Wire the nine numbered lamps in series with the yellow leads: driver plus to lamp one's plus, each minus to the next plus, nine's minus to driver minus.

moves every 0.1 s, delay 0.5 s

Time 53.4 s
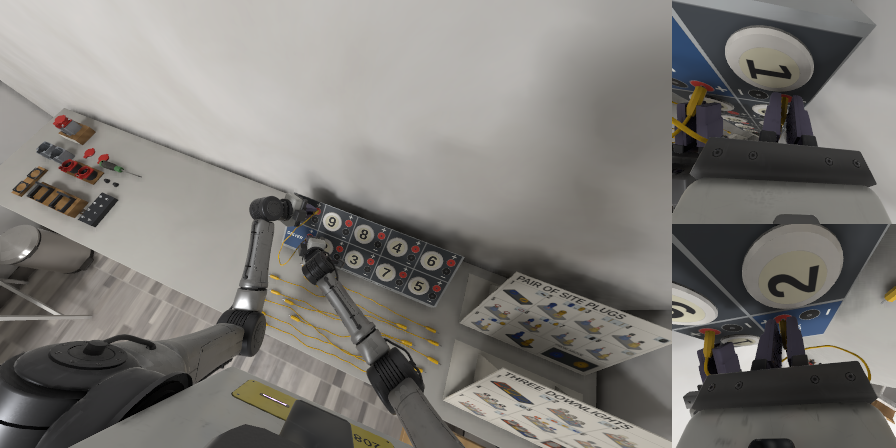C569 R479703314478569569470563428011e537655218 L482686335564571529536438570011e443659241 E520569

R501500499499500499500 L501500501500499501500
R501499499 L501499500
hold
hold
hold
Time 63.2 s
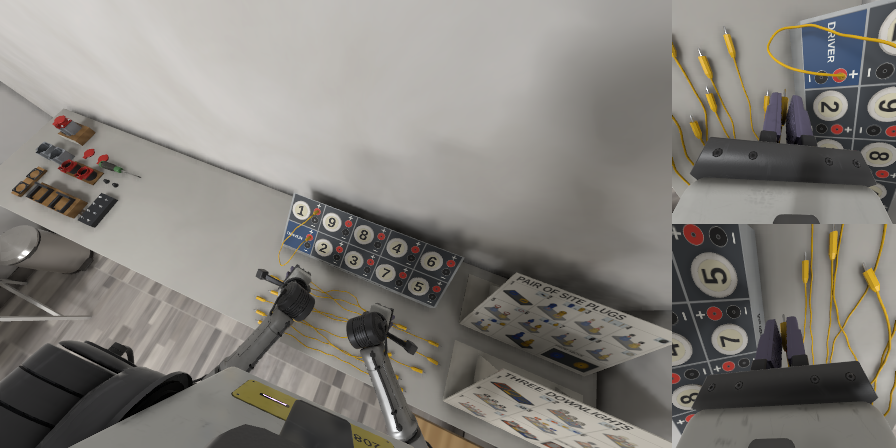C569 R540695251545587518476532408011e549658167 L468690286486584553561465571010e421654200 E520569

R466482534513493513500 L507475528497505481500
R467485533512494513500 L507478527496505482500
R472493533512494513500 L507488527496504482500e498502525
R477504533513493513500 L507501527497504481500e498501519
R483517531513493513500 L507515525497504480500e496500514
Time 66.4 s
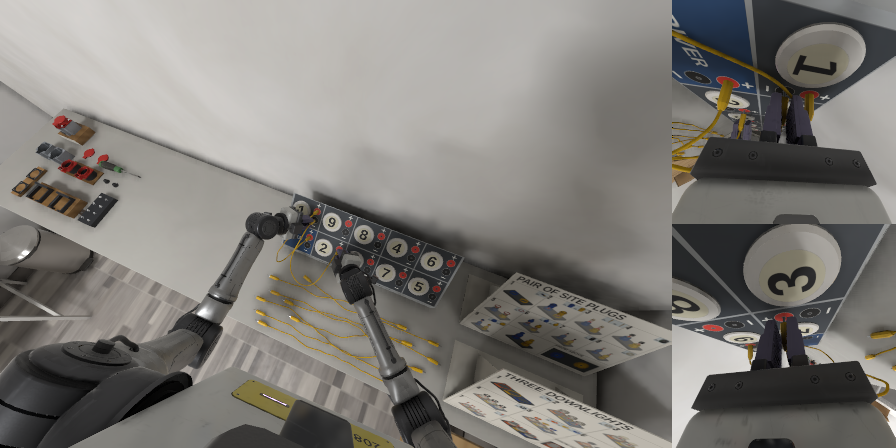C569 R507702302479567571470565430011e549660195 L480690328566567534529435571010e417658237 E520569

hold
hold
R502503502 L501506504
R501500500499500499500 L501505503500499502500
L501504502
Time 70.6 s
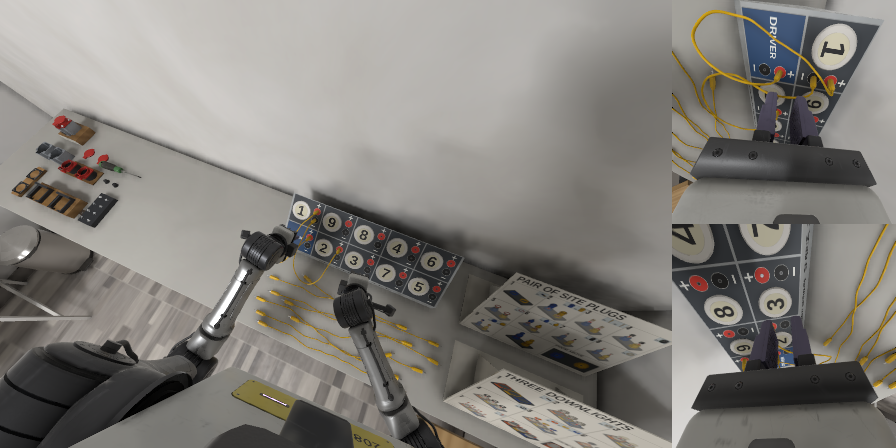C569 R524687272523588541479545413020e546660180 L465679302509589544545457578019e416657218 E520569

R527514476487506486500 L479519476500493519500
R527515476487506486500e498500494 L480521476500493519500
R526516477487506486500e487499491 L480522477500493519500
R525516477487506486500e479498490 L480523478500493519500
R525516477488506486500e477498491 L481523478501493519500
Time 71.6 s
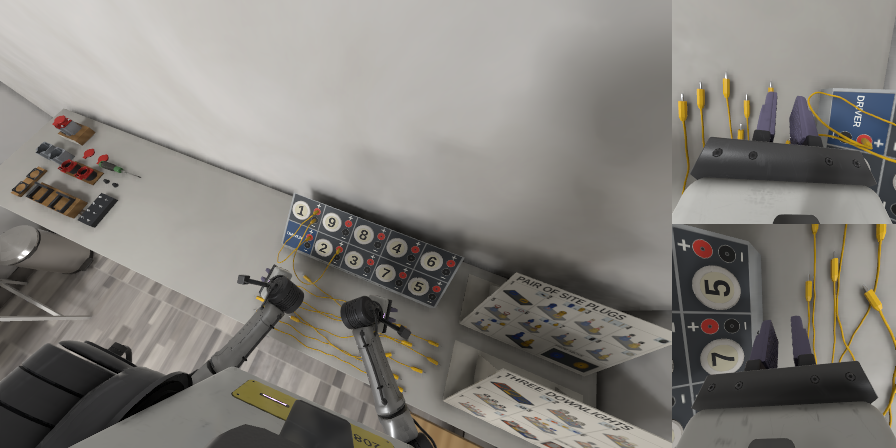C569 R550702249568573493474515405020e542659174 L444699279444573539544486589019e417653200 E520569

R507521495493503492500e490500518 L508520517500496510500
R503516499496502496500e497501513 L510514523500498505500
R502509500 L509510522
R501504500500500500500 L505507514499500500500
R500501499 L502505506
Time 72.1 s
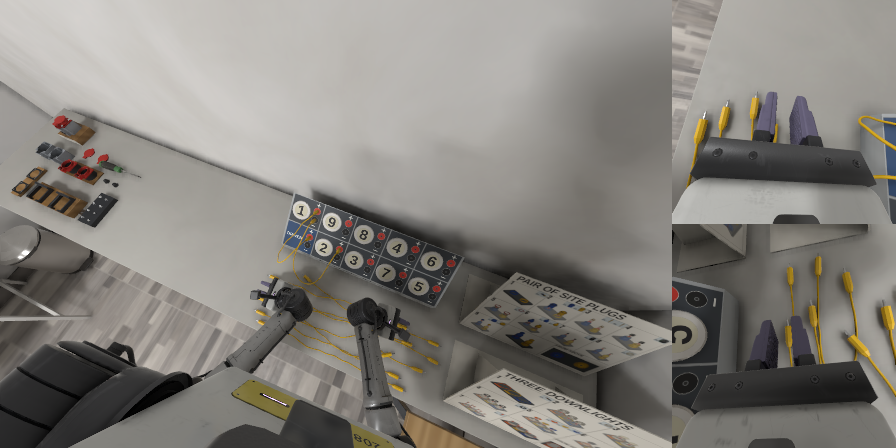C569 R561714239582550471466501406020e531658177 L439713274419550531534499594019e426656204 E520569

L500503502
hold
L500500500
hold
hold
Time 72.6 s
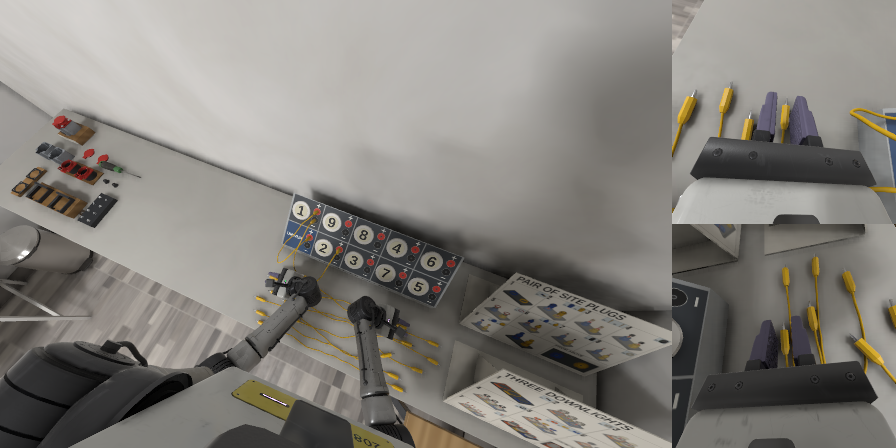C569 R561717239583547469465500406020e530658181 L442718282417547529533500594019e433659214 E520569

hold
hold
R499500499
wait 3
R501505503500501500500 L500503502
R502510504 L500507503500501500500
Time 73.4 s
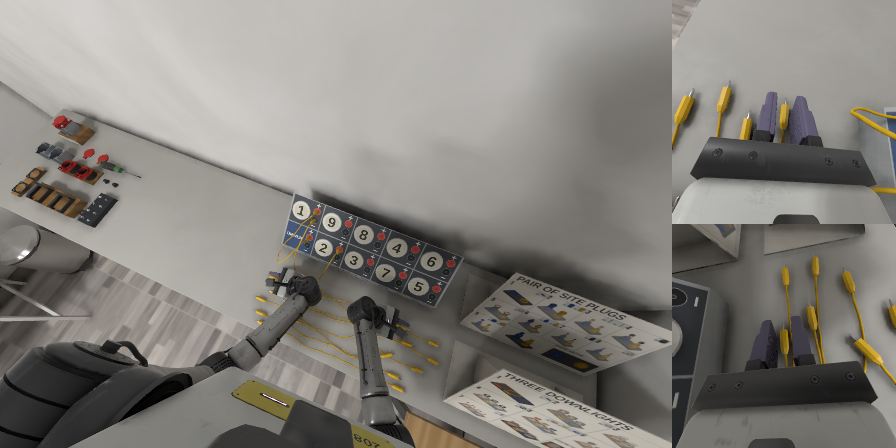C569 R561717239583547469465500406020e530658181 L442718282417547530534500594019e433659214 E520569

R502512505500501500500 L501511504
R502511504500501500500 L501513503
R503507509 L501512501
R505503514 L500509501
R504501511
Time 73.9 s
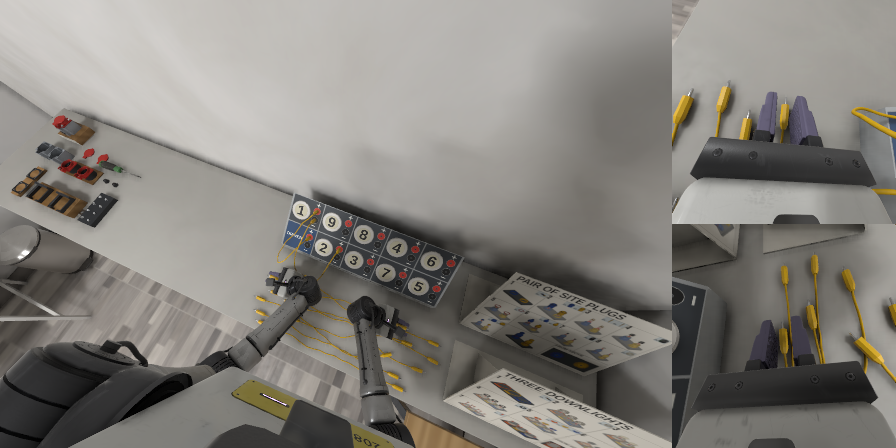C569 R562720240582547468464500407020e530658183 L442720283417547530534500594019e433659215 E520569

R501502503 L500501500
R500503499
R500504500
hold
hold
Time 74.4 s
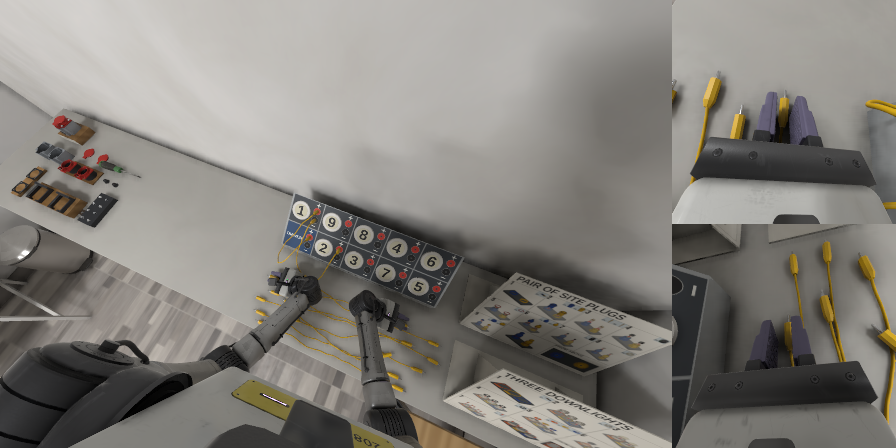C569 R563723244582547467463500407020e532659189 L442724283417547530534500594019e435659217 E520569

hold
R500500500500500500480 L500501500500500500481
hold
hold
hold
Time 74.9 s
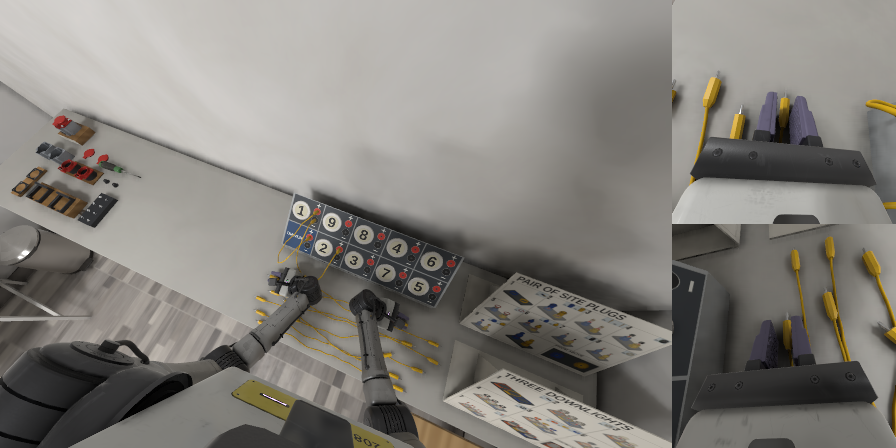C569 R563724244582547467463500407020e532659190 L442724283417547530534500594019e435659217 E520569

hold
hold
hold
hold
R499495498 L500497498
R496491495 L500492494500501499500
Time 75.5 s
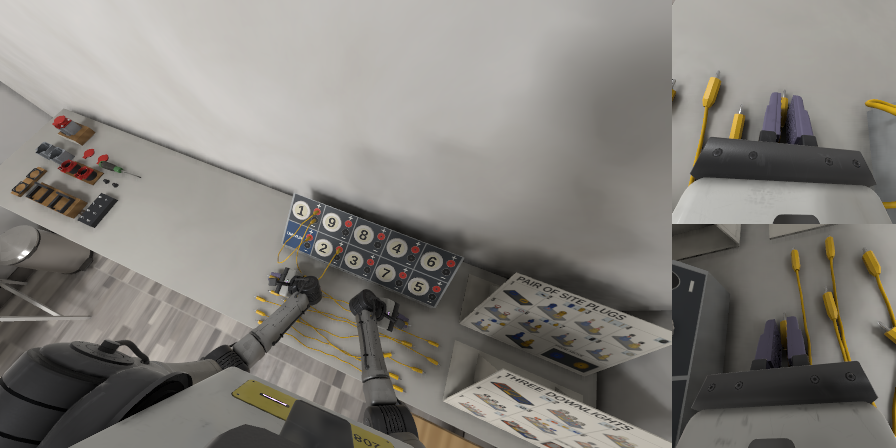C569 R563724244582547467463500407011e532659190 L442724283417547530534500594011e435659217 E520569

R491487486 L498486487500501497500
R486485477501500501500 L496483480500502494500
R482487468504498503500 L496482476500504489500
R481489464506497506500 L500483477500506485500
R483489471508496509500 L508483486499506483500
R486487484510495511500 L516481497499506483500
R489483503512494512500 L524480506500507482500
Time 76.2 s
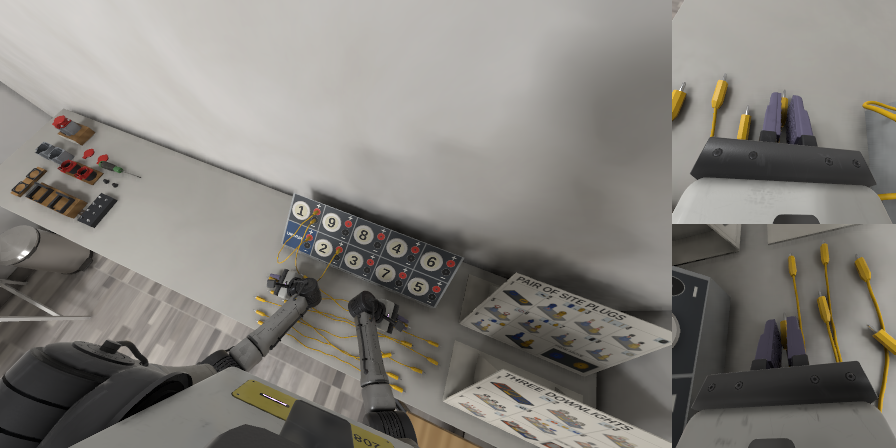C569 R560719239582548468463500407011e529658182 L442719279420551532536498593011e430658210 E520569

R490480516512494513500 L527479509500507481500
R490478524512494513500 L527479510500507482500
R491478527512494513500 L526479510500507482500
R492477527512494513500 L526480509500507482500
R491477526512494513500 L527481509499506482500
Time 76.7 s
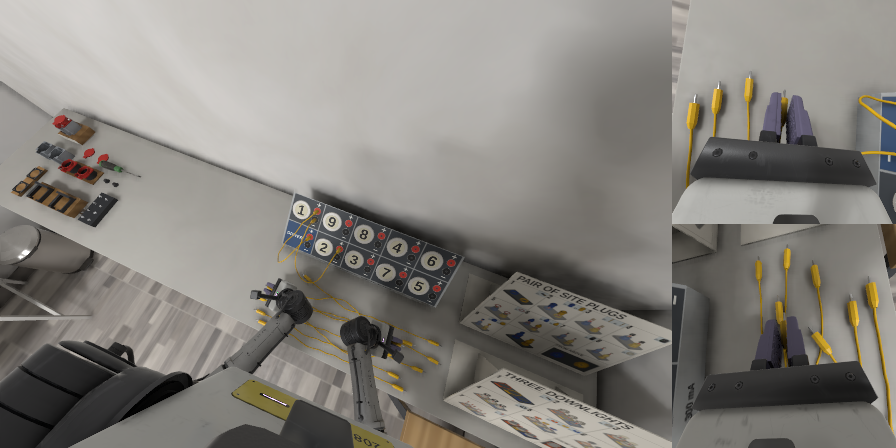C569 R552712228574565483470510405011e526653160 L448709273443572539544487589011e421653198 E520569

R491478526512494513500 L527482510499506482500
R492480527512494513500 L526483510500506482500
R492480527512494513500 L525483508500507482500
R492480526512494513500 L526482509500507482500
R492480526512494513500 L526482509500507482500
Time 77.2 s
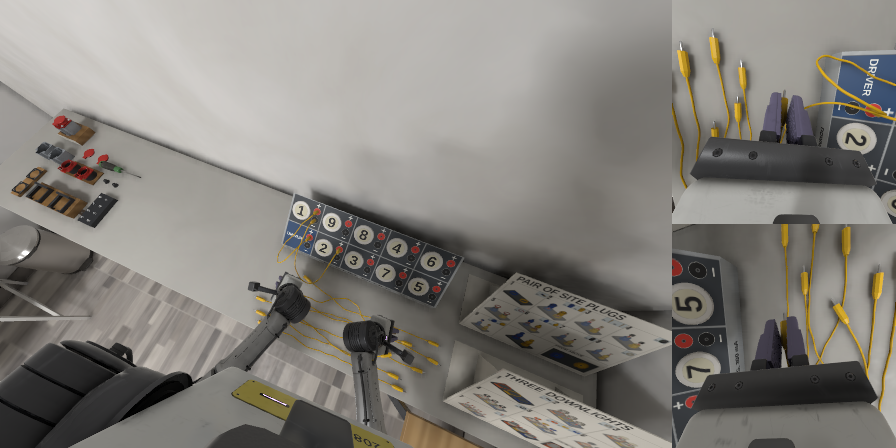C569 R547701240559581504476522406011e527652157 L460700277471585543548474584011e419653198 E520569

R492480527512494513500 L526483509499506482500
R491479527512494513500 L525489509499506481500
R491480527513494513500 L525496510500507481500
R491485526512494513500 L524507510500507482500
R492492525512494513500 L524517510499507482500
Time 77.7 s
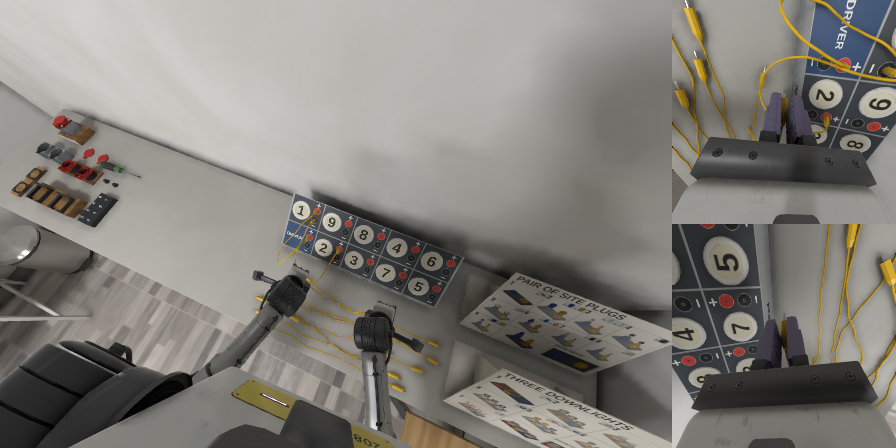C569 R542689255534589530479538410011e530654160 L475689283508590544546458578011e417654202 E520569

R492504525512494513500 L523523510499507481500
R492515525512494513500 L521524510500507482500
R491522524512494513500 L518524510500506484500e494502520
R492524524512494513500 L516522510500504487500e497502521
R494524522511495512500 L512519511500502492500e500502520
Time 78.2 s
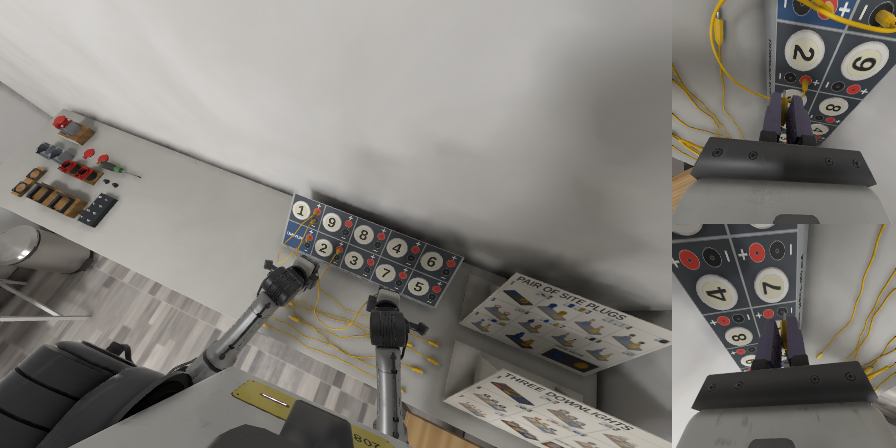C569 R538681269509585552478552418011e535656165 L488690288542582540539444574011e414655209 E520569

R496522520509496510500 L507516510500501497500e502502516
R499520516505497506500 L504511508500501499500e503502511
R501516513503499503500 L502507505
R502511509501500501500
R501507504 L500501501
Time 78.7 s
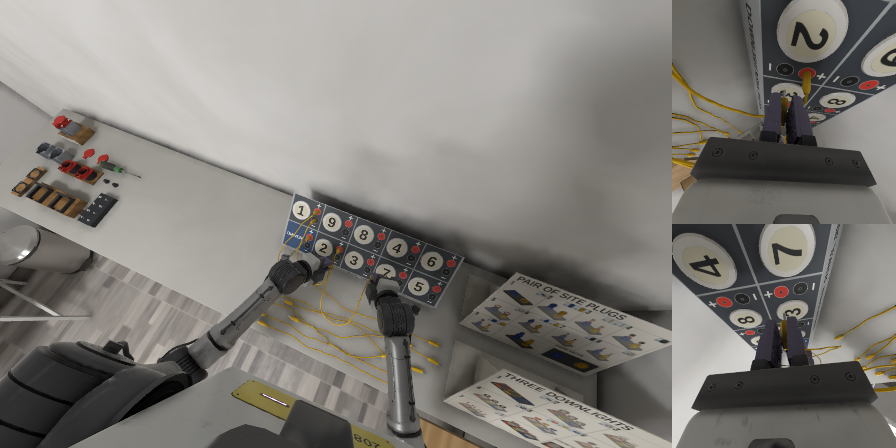C569 R534690280487573567473562426011e545658168 L497700293564569535530436571011e411656220 E520569

R501504502
hold
hold
hold
R501501501 L501502501
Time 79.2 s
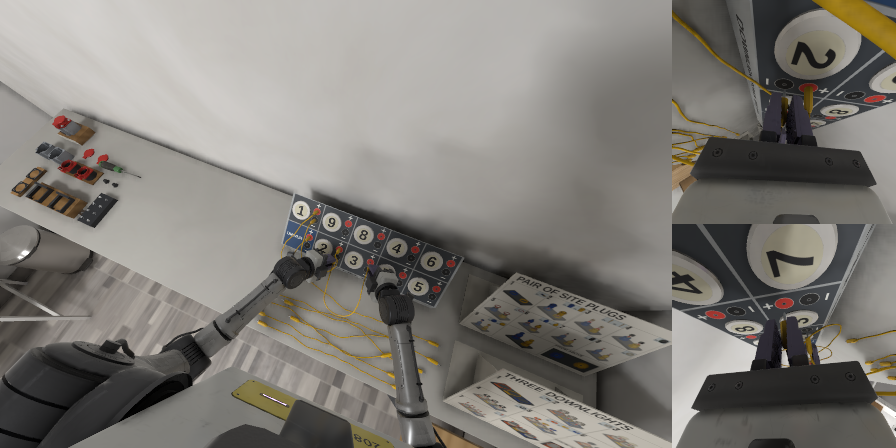C569 R534698288479567571470565430011e550659173 L499704296565567534530435570011e412656223 E520569

R501503502 L501504502
R502505504 L502505504
R502505505 L502505505
R502503504 L501504504
R501502501
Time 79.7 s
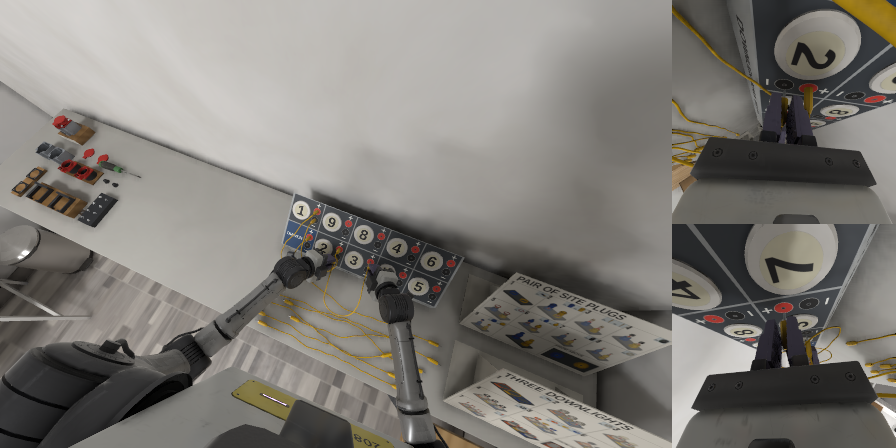C569 R534699288479567571470565430011e550659174 L499705296565568534530436570011e412657223 E520569

hold
hold
R502504503 L501504504500499501500
R503508506499500499500 L502508507
R504510508499501499500 L503510508500499501500
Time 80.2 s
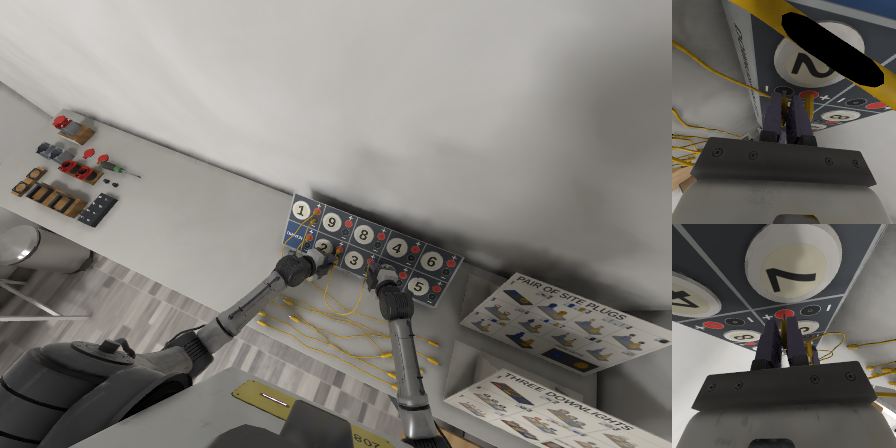C569 R534701289479567571470565430011e551659176 L499707297566567534530435570011e412657225 E520569

R504509507499501498500 L502510508500499502500
R504508506 L502509507
hold
hold
hold
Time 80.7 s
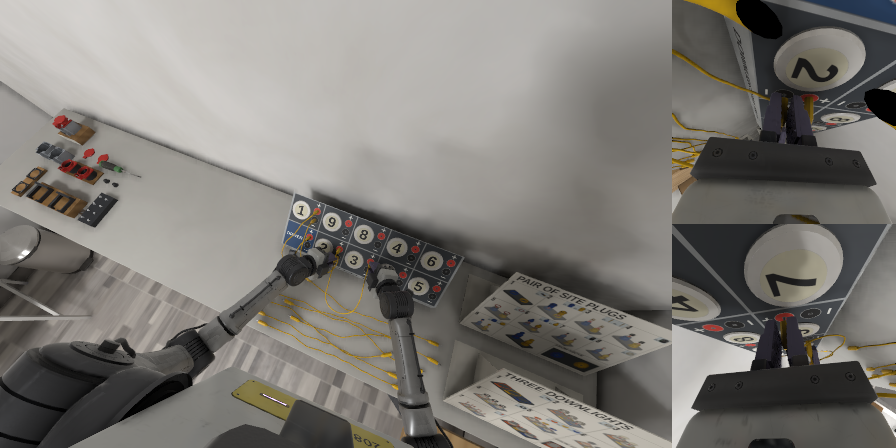C569 R535702290479567571470565430011e551659177 L500708298565567534529435571011e414657227 E520569

R502502502499501499500 L501503503500499501500
R500499500499500500500 L500500500500500501500
L500499499
R500498499500500500500
hold
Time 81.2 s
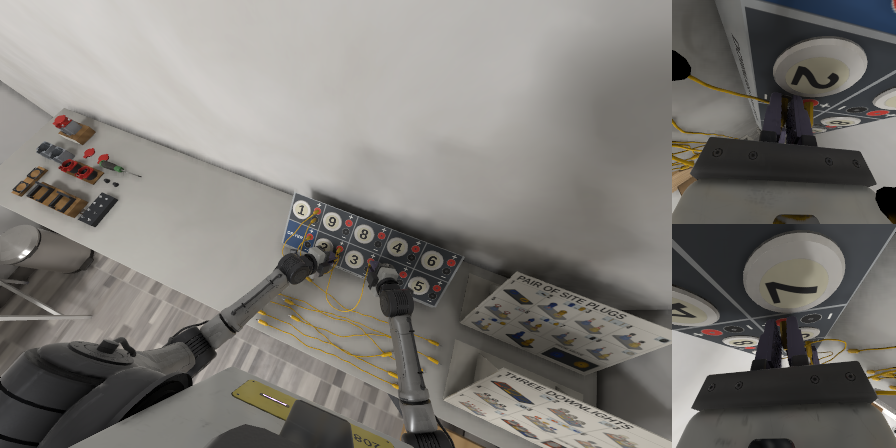C569 R535703291479567572470565430011e552659178 L500709299566567534529436571011e414657228 E520569

hold
R500498499501500500510 L500499499500500499510
R500498499501500500509 L500499499500500499509
hold
hold
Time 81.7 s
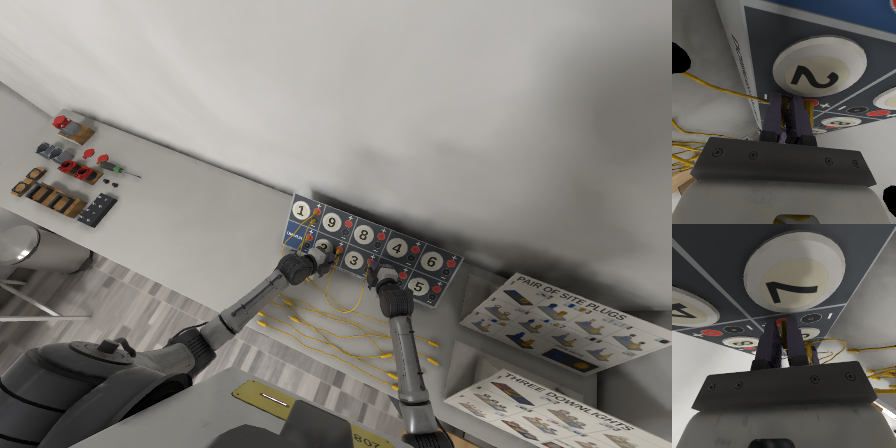C569 R535703291479567571470565430011e551659177 L500708299565568534530436571011e414657227 E520569

R500501499
hold
hold
hold
hold
hold
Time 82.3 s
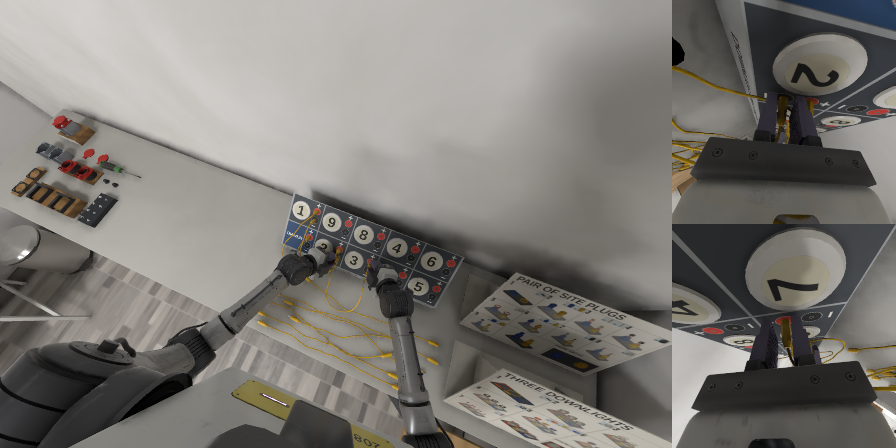C569 R535702291479567571470565430020e551659177 L500708298565568534529436571021e414657227 E520569

R502495496 L496496499
R503489489e499498488 L491491496500500501500
R506482480498501498500e497497480 L483484491500500502500
R507477474496501496500e495496475 L478479488501499504500
R508474472493503493500 L477477487502498509500
R508475472491505490500 L479478488503497514500e501497473
R508476473489506488500 L481479489503497517500e507498474
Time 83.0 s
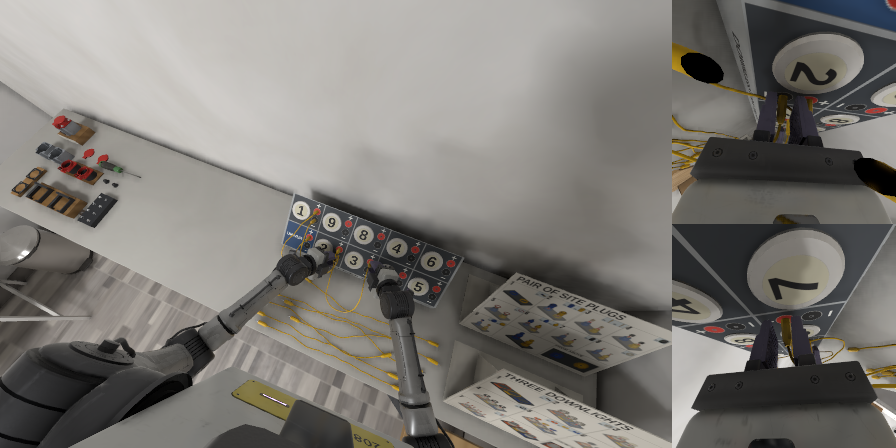C569 R536699288479567571470565430020e552659175 L498706297565568534530436571020e412657226 E520569

R510478473488506486500 L481481490503496518500
R514485474487507486500 L482482490503496518500
R517495474487507486500 L483485489504495518500
R522506475487506485500 L484492486504496519500
R525513475486506485500 L485500482503496519500
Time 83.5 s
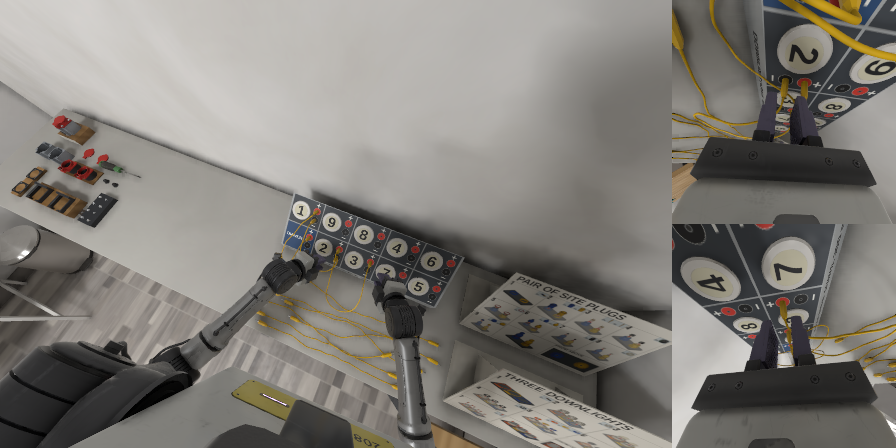C569 R540688274493577563475560424020e545657164 L487695292551577539539439569020e408654214 E520569

R526515475486507486500 L487507480503496519500
R526515475487507486500e497498495 L488511479503496518500
R526514475488506486500 L488513477503496518500
R525514475487506486500 L488513476504496518500
R525514476487506486500 L488512477504496519500
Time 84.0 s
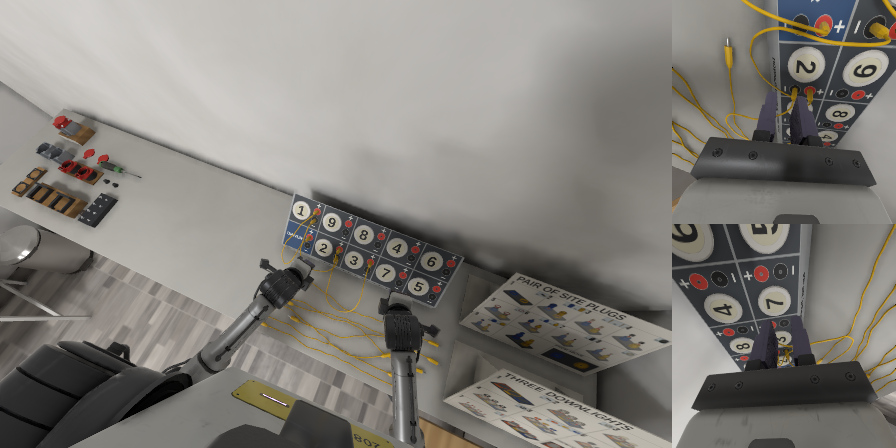C569 R550686261521588543479547414020e541656160 L478690285520586547552450569020e412653204 E520569

R525515476487506486500 L489512477503496519500
R526515476487506486500 L489512477503496519500e514495482
R526516476487506485500 L489514476504496519500
R526517476488506485500 L489515477504496518500
R525517476488507486500 L489516478503496518500
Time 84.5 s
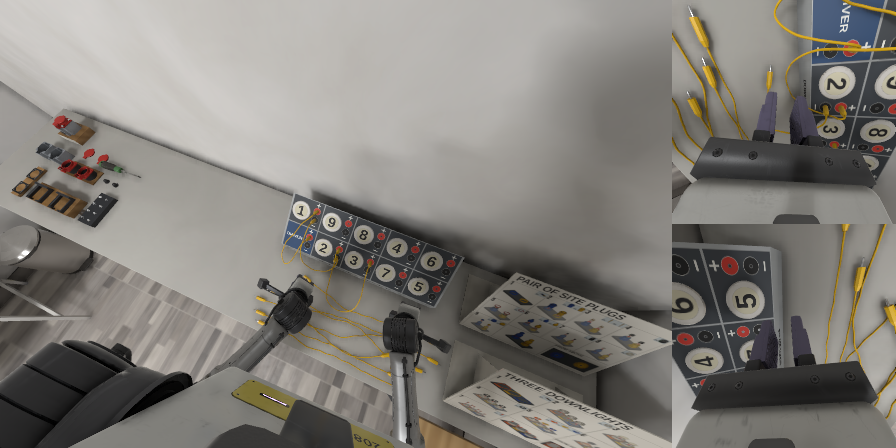C569 R563694248547587518479531407020e542655158 L472696273488584553561465571020e417651193 E520569

R525517476487507486500 L490516479503496519500
R525517477487506486500 L491516482503496519500
R522519480487506486500 L494519488504496518500
R517522485488506487500 L498521496503496517500
R511523492491505490500 L503519508503497514500
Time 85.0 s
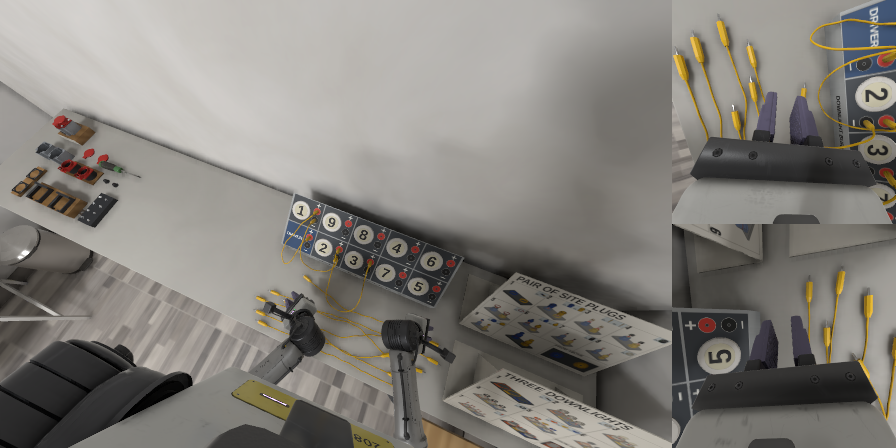C569 R576702235568573493474516405020e544655158 L466703261457572555565482574020e424649186 E520569

R507522496493503492500 L508515519502497510500
R503515498496502496500 L513510529501498506500
R501509499 L516505537
L518502540
R500501500500500500500 L517502538
